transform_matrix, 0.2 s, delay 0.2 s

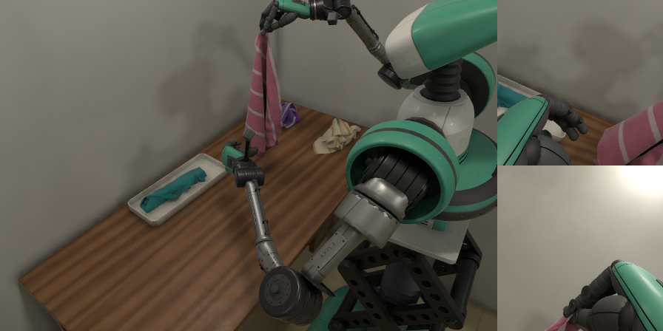R 534 -130 1312, 61 35 -71, 62 35 70, 0, tips 15 46 125, 26 46 124, 6 49 126, -10 43 56, -22 42 51. L 494 45 1019, 12 -93 -35, -98 -16 8, 40, tips 15 -19 124, 24 -74 125, 6 -74 125, -10 -40 66, -21 -39 59. Base. Camera -70 814 1708, 46 -63 -62, -83 -56 -4
right matrix: -0.496 0.617 0.611 0.534 0.868 0.351 0.350 -0.130 0.001 0.704 -0.710 1.312; gripper: 0.000; thumb: 0.015 0.046 0.125; index: 0.026 0.046 0.124; middle: 0.006 0.049 0.126; ring: -0.010 0.043 0.056; little: -0.022 0.042 0.051
left matrix: 0.133 -0.983 0.124 0.494 -0.333 -0.163 -0.929 0.045 0.934 0.082 -0.349 1.019; gripper: 0.040; thumb: 0.015 -0.019 0.124; index: 0.024 -0.074 0.125; middle: 0.006 -0.074 0.125; ring: -0.010 -0.040 0.066; little: -0.021 -0.039 0.059
base: 0.000 0.000 0.000

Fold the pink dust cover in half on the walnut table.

right matrix: -0.496 0.617 0.611 0.535 0.868 0.352 0.350 -0.129 0.002 0.704 -0.710 1.310; thumb: 0.019 0.076 0.110; index: 0.019 0.035 0.119; middle: 0.005 0.034 0.117; ring: -0.010 0.042 0.056; little: -0.021 0.041 0.051
left matrix: 0.140 -0.983 0.122 0.495 -0.336 -0.163 -0.928 0.045 0.932 0.089 -0.353 1.017; index: 0.023 -0.075 0.125; middle: 0.006 -0.075 0.125
